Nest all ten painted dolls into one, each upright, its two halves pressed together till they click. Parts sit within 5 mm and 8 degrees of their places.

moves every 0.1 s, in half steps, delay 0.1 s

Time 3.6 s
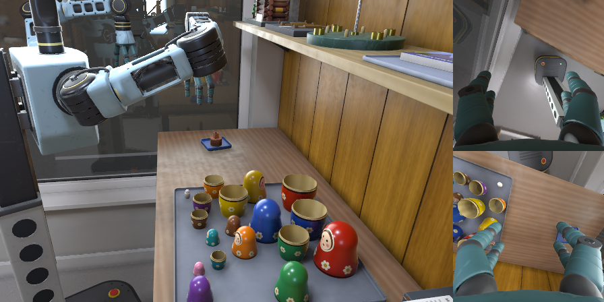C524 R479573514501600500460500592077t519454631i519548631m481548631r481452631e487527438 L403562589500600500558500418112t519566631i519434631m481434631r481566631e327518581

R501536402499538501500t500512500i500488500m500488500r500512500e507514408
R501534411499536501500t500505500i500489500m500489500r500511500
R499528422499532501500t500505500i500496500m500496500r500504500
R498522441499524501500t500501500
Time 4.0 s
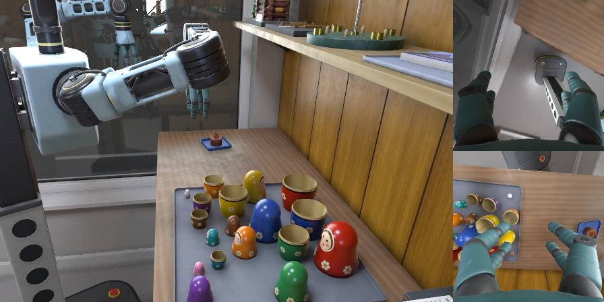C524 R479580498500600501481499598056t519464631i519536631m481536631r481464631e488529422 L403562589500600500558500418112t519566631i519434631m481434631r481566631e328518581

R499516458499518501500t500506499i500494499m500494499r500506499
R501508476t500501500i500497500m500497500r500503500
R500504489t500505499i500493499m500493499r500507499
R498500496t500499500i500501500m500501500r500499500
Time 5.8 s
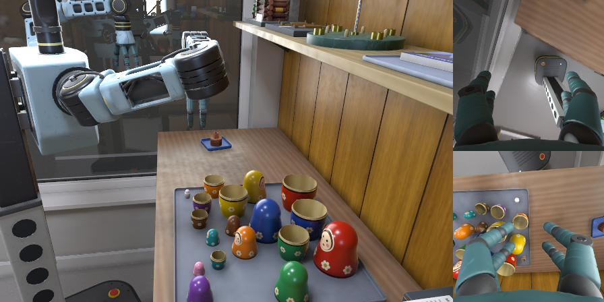C524 R479585492502600500489500599036t519474631i519526631m481526631r481473631e488533415 L403562589500600500558500418112t519566631i519434631m481434631r481566631e328518581

R489604468502494486500t500503500i500496500m500496500r500504500e502530477
R489618465504494481500t500507498i500490497m500490497r500510497
R489626462504494481500t500501501i500500501m500500501r500500501
R486626462505492480500t500504499i500492498m500492498r500508498
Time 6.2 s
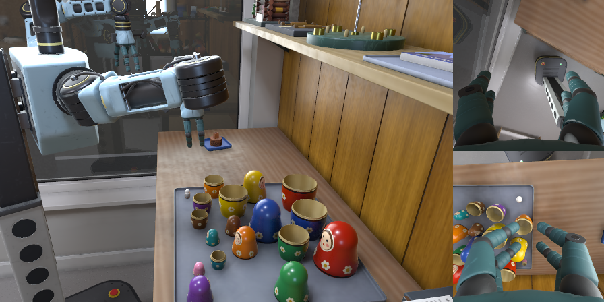C524 R478604487512599501485500599020t519481630i519517630m481517630r481483630e489540412 L403562589500600500558500418112t519566631i519434631m481434631r481566631e328518581

R486616465504492481500t500498501i500504501m500504501r500496501
R488600469504494484500t500498501i500504501m500504501r500496501e504536498
R491576475502496489500
R494552483503498491500
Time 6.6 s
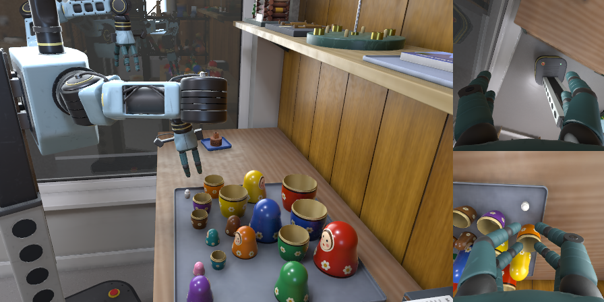C524 R476624481522598504482500598023t519480631i519519630m481519630r481481630e489547411 L403562589500600500558500418112t519566631i519434631m481434631r481566631e328518581

R495528490501498496500
R497512494
hold
hold
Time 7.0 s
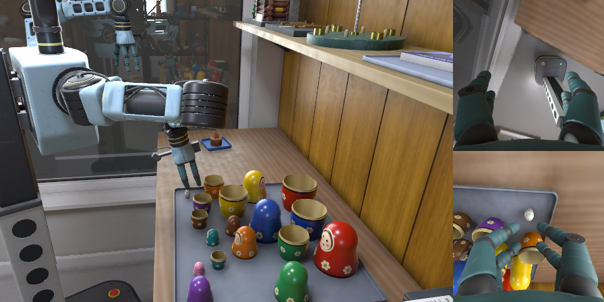C524 R476629480524597505480500598025t519479631i519521631m481521631r481479631e489548411 L403562589500600500558500418112t519566631i519434631m481434631r481566631e328518581

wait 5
R501506501
R503516503
R503530503
R500542500
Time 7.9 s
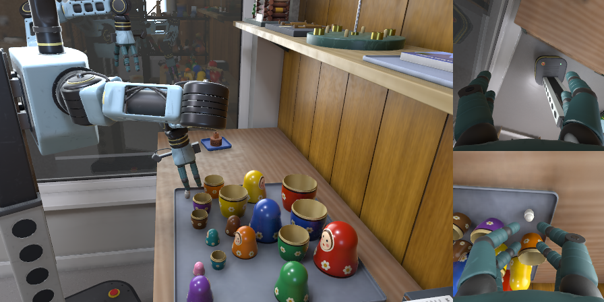C524 R476630480524597505480500598025t519479631i519521631m481521631r481479631e490549412 L403562589500600500558500418112t519566631i519434631m481434631r481566631e328518581

R499538499
R499528499
R499514499
hold
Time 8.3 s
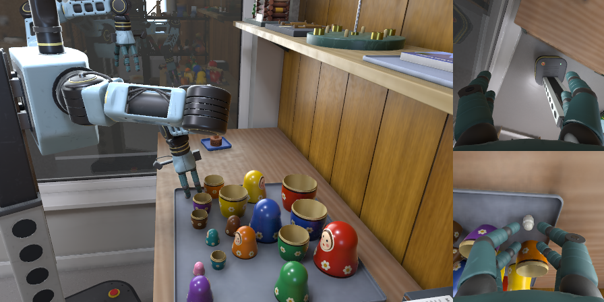C524 R476637480524597505480500598025t519479631i519521631m481521631r481479631e490552414 L403562589500600500558500418112t519566631i519434631m481434631r481566631e328518581

hold
hold
Rt500505500i500495500m500495500r500505500
Ri500490500m500490500r500510500
Rt500506500i500495500m500495500r500505500
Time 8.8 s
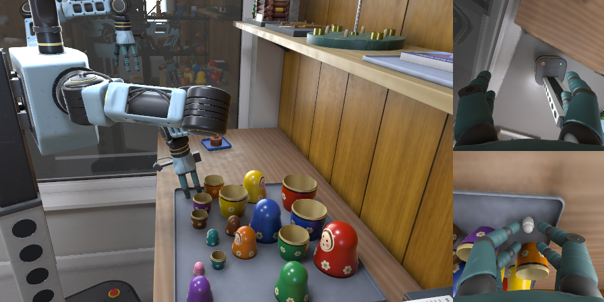C524 R476638480524597505480500598021t519482631i519519631m481519631r481481631e490552414 L403562589500600500558500418112t519566631i519434631m481434631r481566631e328518581

Rt500506500i500495500m500495500r500505500
Rt500503499i500497499m500498499r500502499
R499500499i500496498
R499498499
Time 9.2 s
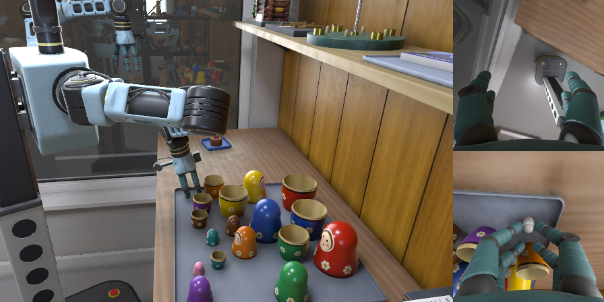C524 R476637480524597505480500598015t519485632i519516632m481513631r481487631e490552414 L403562589500600500558500418112t519566631i519434631m481434631r481566631e328518581

R499484499
R501464499i500497499
R506438500500498500500
R514418502500494500500e491462472
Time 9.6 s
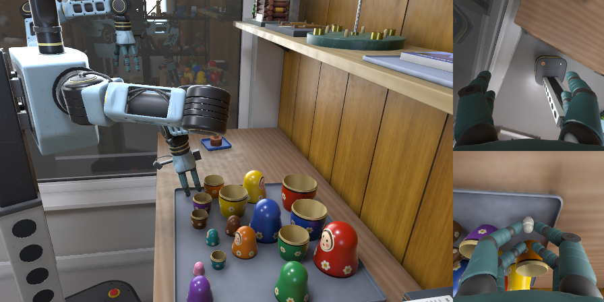C524 R476635480524597505481500598015t519484631i519515631m481512630r481488630e490551413 L403562589500600500558500418112t519566631i519434631m481434631r481566631e328518581

R537406507500486500500e486458462
R561402511500480500500e482460464
R587412515500472500500
R604426520500464500500
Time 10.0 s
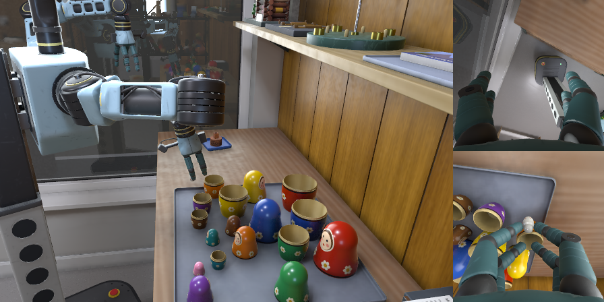C524 R482620481524597507474500596015t519484631i519515631m481512630r481488630e488545407 L403562589500600500558500418112t519566631i519434631m481434631r481566631e328518581

R617448521501460499500
R624466523501456499500
R628482524500456497500
R631494524500456497500e511496527
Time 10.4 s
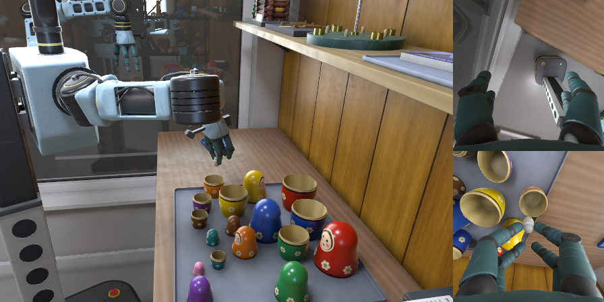C524 R504609486520597513449499586015t519484631i519515631m481512630r481488630e486542404 L403562589500600500558500418112t519566631i519434631m481434631r481566631e328518581

R631506524500456497500e516498542
R631516524500456497500
R628526524500456497500
R625536524503456497500
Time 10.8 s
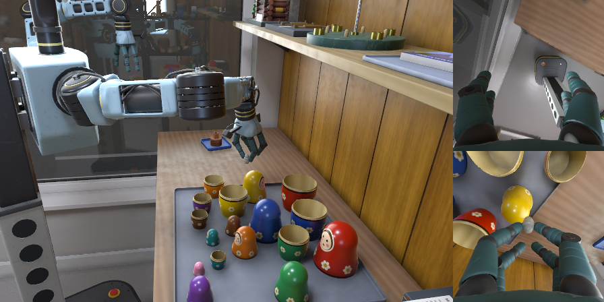C524 R527610490516597517428500570015t519484631i519515631m481512630r481488630e489543413 L403562589500600500558500418112t519566631i519434631m481434631r481566631e328518581

R621548523503458497500
R614558522501460496500
R595566518500466497500
R574568514500474497500
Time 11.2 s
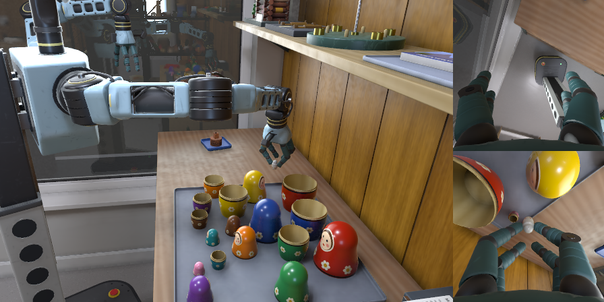C524 R549618494511597522413499549015t519484631i519515631m481512630r481488630e493551428 L403562589500600500558500418112t519566631i519434631m481434631r481566631e327518580

R544562508500484497500
R523550502
R507530501500496497500
R501514499
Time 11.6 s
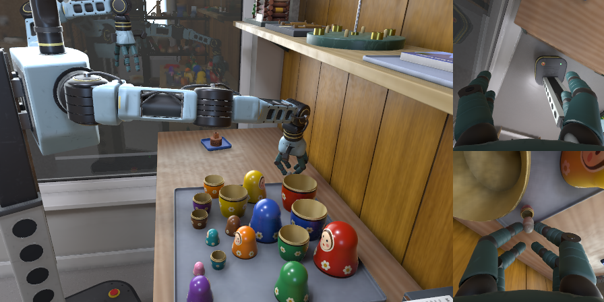C524 R557627496509597523409499541015t519484631i519515631m481512630r481488630e492557437 L403562589500600500558500418112t519566631i519434631m481434631r481566631e327518580

R499506499500500497500
hold
hold
hold
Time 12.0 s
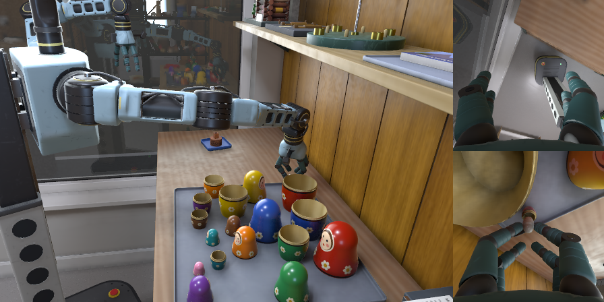C524 R557629496510597523408500540015t519484631i519515631m481512630r481488630e492558438 L403562589500600500558500418112t519566631i519434631m481434631r481566631e327518580

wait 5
R496498499
hold
hold
hold
R497510497
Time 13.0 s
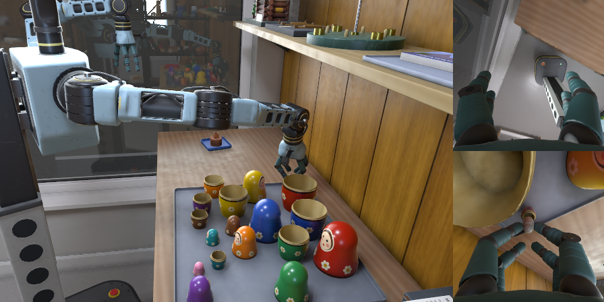C524 R557629496510597523409500540015t519484631i519515631m481512630r481488630e492558438 L403562589500600500558500418112t519566631i519434631m481434631r481566631e327518580

R496522499
R497524500
R497520500
hold
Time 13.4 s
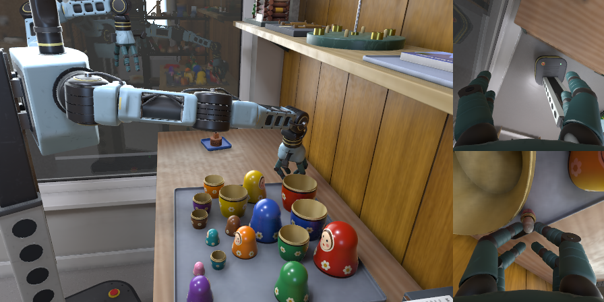C524 R557633496510597523409500540015t519484631i519515631m481512630r481488630e492560439 L403562589500600500558500418112t519566631i519434631m481434631r481566631e327518580

hold
hold
Rt500501499
Rt500501500i500499500
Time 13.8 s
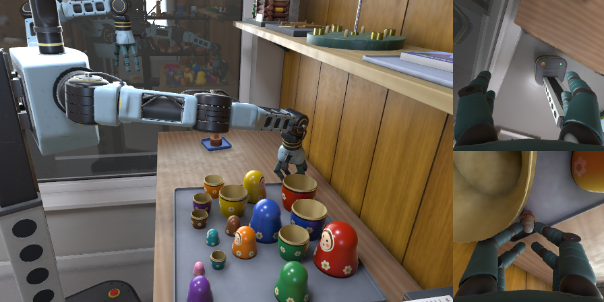C524 R557634496510597523409500540015t519484631i519515631m481512630r481488630e492561439 L403562589500600500558500418112t519566631i519434631m481434631r481566631e327518580

Rt500499500i500501500m500501500r500499500
Rt500497500i500503500m500504500r500496500
Rt500495500i500505500m500506500r500494500
Rt500494500i500506500m500508501r500492501
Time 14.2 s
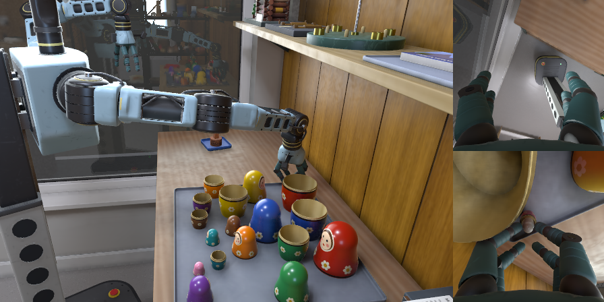C524 R557634496510597523409500540019t519482631i519517631m481514630r481486630e492561439 L403562589500600500558500418112t519566631i519434631m481434631r481566631e327518580

Rt500496500m500507501r500493501
hold
R497496497
R497482497e503484503
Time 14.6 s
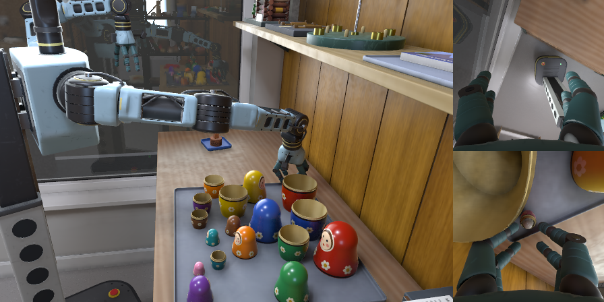C524 R557634496510597523409500540029t519477631i519522631m481521631r481479631e492561439 L403562589500600500558500418112t519566631i519434631m481434631r481566631e327518580

R496462496500502500500m500501500r500499500e502476489
R493436490500506500500e505462472
R487416482500514500500e507450454
R478408468500524500500
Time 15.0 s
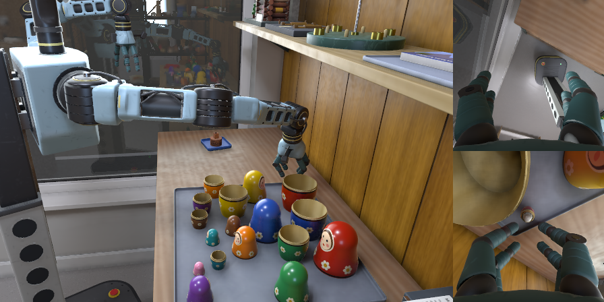C524 R556627496511597523409500542029t519477631i519523631m481522631r481478631e492557437 L403562589500600500558500418112t519566631i519434631m481434631r481566631e327518581

R467410456500536500500
R461426448500542500500
R458442445501546501500
R460460443500546503500
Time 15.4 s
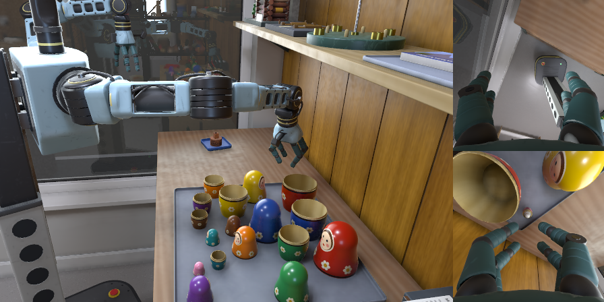C524 R550611487517597519423501563029t519477631i519523631m481522631r481478631e491545419 L403562589500600500558500418112t519566631i519434631m481434631r481566631e327518581

R461472445500548503500
R461480445499548501500e483484445
R458486445499548501500e481488447
R458488445499548501500e480494448
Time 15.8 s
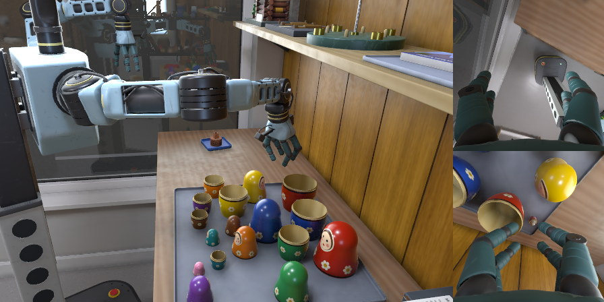C524 R544607478521597514444500583029t519477631i519523631m481522631r481478631e488543408 L403562589500600500558500418112t519566631i519434631m481434631r481566631e328518581

R458492445501548501500e480500451
R461496445501548501500
R460498443499546501500
R461500445499546501500
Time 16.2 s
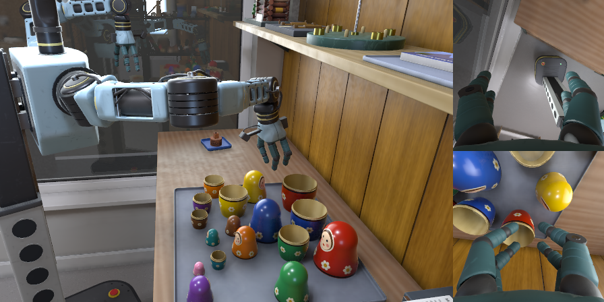C524 R538606469524597509466500594029t519477631i519523631m481522631r481478631e485543401 L403562589500600500558500418112t519566631i519434631m481434631r481566631e328518581

R461502445499548501500
R461502445499548501500
R460504446499548501500
R460504446500546500500
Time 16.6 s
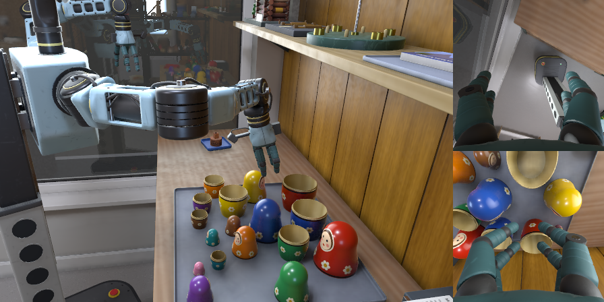C524 R530606458525597500498500600029t519477631i519523631m481522631r481478631e479546391 L403562589500600500558500418112t519566631i519434631m481434631r481566631e328518581

R460506446500546500500
R461506445500546500500
R461508445499548501500
R460508446499548501500
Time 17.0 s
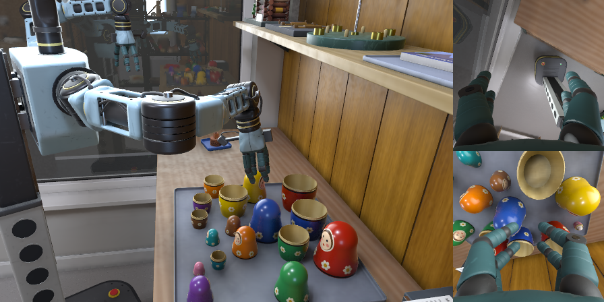C524 R523607449525597494526500597029t519477631i519523631m481522631r481478631e474549385 L403562589500600500558500418112t519566631i519434631m481434631r481566631e328518580

R461510448499548501500
R461510448500546500500
R461512445500546500500
R461512445500546500500
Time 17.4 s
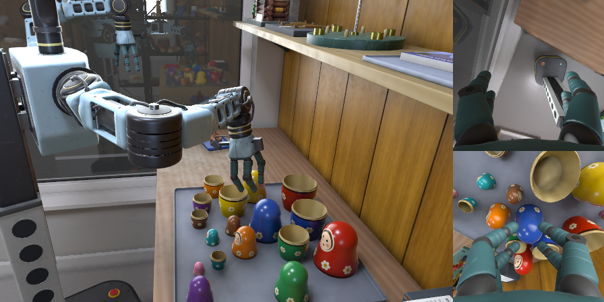C524 R517609439522597487553499585029t519477631i519523631m481522631r481478631e468553379 L403562589500600500558500418112t519566631i519434631m481434631r481566631e328518581

R460512446499548501500
R461512448499548501500
R461514448499546501500
R461514445499546501500e458526475
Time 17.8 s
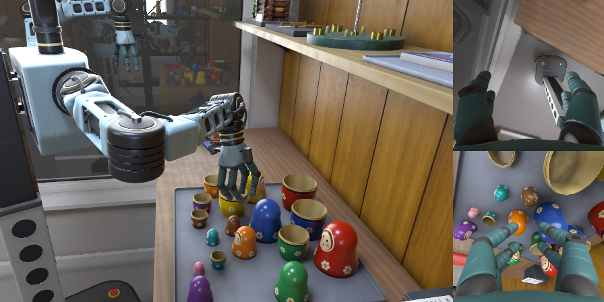C524 R511611431518597482572500569029t519477631i519523631m481522631r481478631e464555375 L403562589500600500558500418112t519566631i519434631m481434631r481566631e328518581

R461514445500546500500e455532477
R461516445500548500500e452526475
R461516448500548500500e454522479
R461518448499546501500e455512480
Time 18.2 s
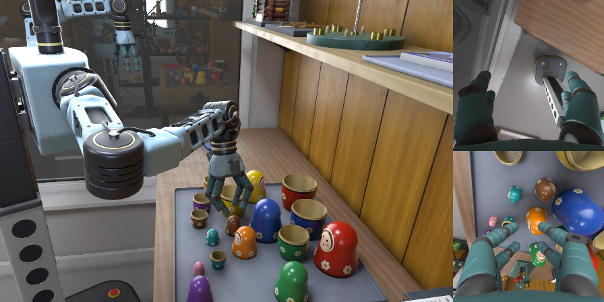C524 R503615420511597478590500543029t519477631i519523631m481522631r481478631e453561370 L403562589500600500558500418112t519566631i519434631m481434631r481566631e328518581

R463518446499546501500e453508480
R461520445500546500500e448506482
R461520445500548500500e447510483
R461522445500548500500e444508484
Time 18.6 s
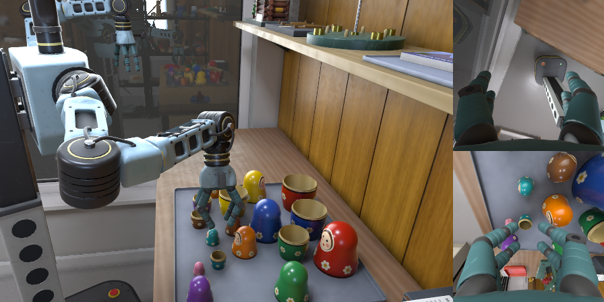C524 R496618411504597476599500515029t519477631i519523631m481522631r481478631e444563367 L403562589500600500558500418112t519566631i519434631m481434631r481566631e328518581

R461524445500546500500e449498488
R463528446500546500500e449492488
R463530446499546501500e450496489
R464534450499542501500
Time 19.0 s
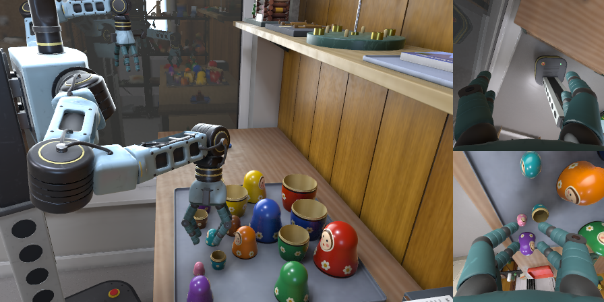C524 R491622403498597476600500490029t519477631i519523631m481522631r481478631e437563365 L403562589500600500558500418112t519566631i519434631m481434631r481566631e328518581

R469538457499536499500
R478538468499526499500
R485534481500518500500
R493522490
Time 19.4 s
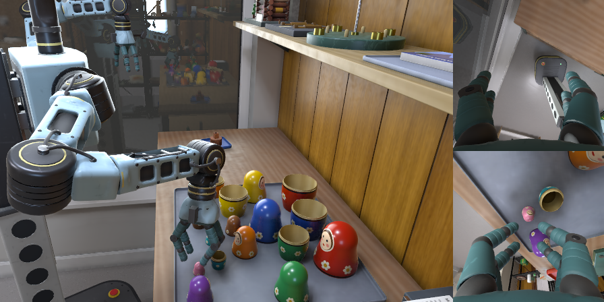C524 R485630395492597476595500469029t519477631i519523631m481522631r481478631e429563364 L403562589500600500558500418112t519566631i519434631m481434631r481566631e328518581

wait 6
R499500499
hold
hold
hold
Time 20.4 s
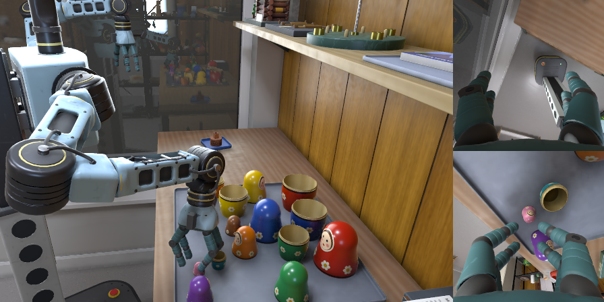C524 R485631395492597476595500468029t519477631i519523631m481522631r481478631e429563364 L403562589500600500558500418112t519566631i519434631m481434631r481566631e328518581

hold
R499500501
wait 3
R500510500
R501520499
R500530500e509506503
